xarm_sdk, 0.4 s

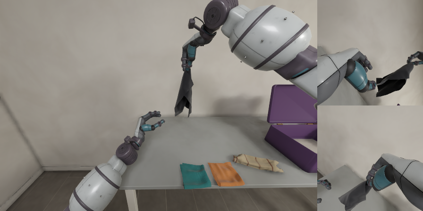R 865 -148 1327, 17 6 -98, 95 24 18, 0, tips 21 54 151, 30 66 154, 6 64 153. L 817 -5 1054, 30 -92 27, -91 -36 -22, 44, tips 21 -26 153, 30 -90 155, 6 -90 155. Base. Head 0 24. Camera 239 0 1392, 91 0 -41, 0 -100 0
right.set_servo_cartesian([865.3, -148.3, 1326.6, 169.5, -0.7, 104.1])
right.set_gripper_position(0)
right.move_thumb(20.6, 54.0, 151.0)
right.move_index(30.0, 66.4, 153.9)
right.move_middle(6.2, 64.4, 153.4)
left.set_servo_cartesian([816.9, -4.6, 1054.3, -39.3, -69.9, 149.1])
left.set_gripper_position(316)
left.move_thumb(21.4, -25.7, 153.1)
left.move_index(29.9, -90.3, 154.9)
left.move_middle(5.6, -90.4, 154.9)
base.move(0.0, 0.0, 0.0)
head.move(0.0, 24.1)

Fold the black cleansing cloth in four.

right.set_servo_cartesian([865.2, -147.6, 1347.6, 169.5, -0.6, 104.1])
right.move_thumb(24.5, 72.5, 143.3)
right.move_index(29.1, 52.1, 147.7)
right.move_middle(6.6, 57.9, 150.0)
left.set_servo_cartesian([814.7, -4.8, 1078.1, -39.3, -70.0, 149.0])
left.set_gripper_position(313)
left.move_thumb(20.9, -26.1, 153.6)
left.move_index(29.8, -90.4, 154.9)
left.move_middle(5.6, -90.5, 154.9)
base.move(0.1, 0.0, 0.0)
